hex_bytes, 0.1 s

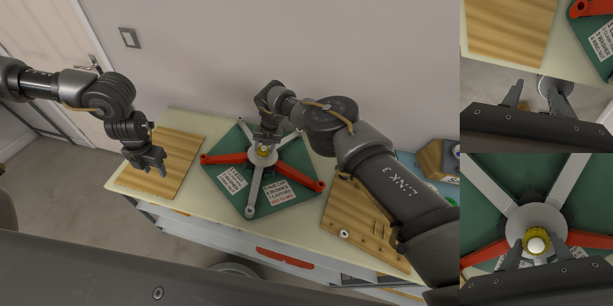R 151 612 500, 0 100 0, 98 0 -19, 55. L -250 508 319, 0 100 0, 96 0 -27, 51. Base. Head 9 52. Camera 710, 0 79 62, 100 0 0

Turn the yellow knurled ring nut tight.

8008008008008008006A580080080080080080089D800800800800800
